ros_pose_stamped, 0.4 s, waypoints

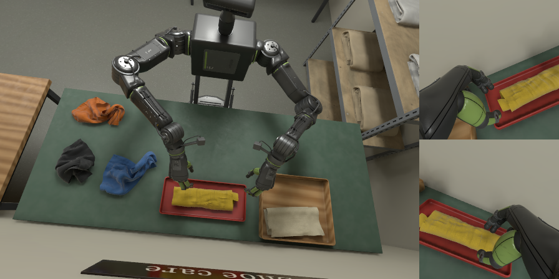R 644 -76 173, 8 33 -94, 100 -2 8, 42, tips 15 18 124, 24 75 125, 7 75 125, -10 40 66, -21 39 60. L 644 165 184, 8 -35 -93, -100 1 -9, 42, tips 15 -18 124, 23 -75 125, 6 -75 125, -10 -41 66, -21 -39 59. Base. Camera 771 -52 1005, -34 4 -94, -9 99 8
right_pose: {position: {x: 0.6436, y: -0.0757, z: 0.1732}, orientation: {x: -0.699, y: -0.694, z: -0.147, w: 0.092}}
right_gripper: {position: 0.0421}
right_thumb: {thumb_x: 0.0152, thumb_y: 0.0182, thumb_z: 0.1243}
right_index: {index_x: 0.0235, index_y: 0.0751, index_z: 0.1252}
right_middle: {middle_x: 0.0065, middle_y: 0.0754, middle_z: 0.1251}
right_ring: {ring_x: -0.0096, ring_y: 0.0403, ring_z: 0.0661}
right_little: {little_x: -0.0209, little_y: 0.0394, little_z: 0.0597}
left_pose: {position: {x: 0.6438, y: 0.1647, z: 0.1841}, orientation: {x: 0.685, y: -0.704, z: 0.158, w: 0.095}}
left_gripper: {position: 0.0421}
left_thumb: {thumb_x: 0.0151, thumb_y: -0.0181, thumb_z: 0.1244}
left_index: {index_x: 0.0233, index_y: -0.0753, index_z: 0.1254}
left_middle: {middle_x: 0.0063, middle_y: -0.0752, middle_z: 0.1252}
left_ring: {ring_x: -0.0096, ring_y: -0.0406, ring_z: 0.0656}
left_little: {little_x: -0.0215, little_y: -0.0393, little_z: 0.0595}
base: {forward: 0.0000, left: 0.0000, turn_left: 0.000}

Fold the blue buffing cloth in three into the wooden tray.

right_pose: {position: {x: 0.6440, y: -0.0758, z: 0.1729}, orientation: {x: -0.699, y: -0.694, z: -0.147, w: 0.092}}
right_gripper: {position: 0.0419}
right_thumb: {thumb_x: 0.0145, thumb_y: 0.0185, thumb_z: 0.1243}
right_index: {index_x: 0.0235, index_y: 0.0754, index_z: 0.1253}
right_middle: {middle_x: 0.0066, middle_y: 0.0751, middle_z: 0.1249}
right_ring: {ring_x: -0.0097, ring_y: 0.0405, ring_z: 0.0655}
right_little: {little_x: -0.0216, little_y: 0.0393, little_z: 0.0598}
left_pose: {position: {x: 0.6441, y: 0.1644, z: 0.1840}, orientation: {x: 0.685, y: -0.704, z: 0.158, w: 0.095}}
left_gripper: {position: 0.0424}
left_thumb: {thumb_x: 0.0150, thumb_y: -0.0182, thumb_z: 0.1244}
left_middle: {middle_x: 0.0063, middle_y: -0.0750, middle_z: 0.1252}
left_little: {little_x: -0.0218, little_y: -0.0396, little_z: 0.0589}
base: {forward: -0.0045, left: -0.1068, turn_left: -0.001}
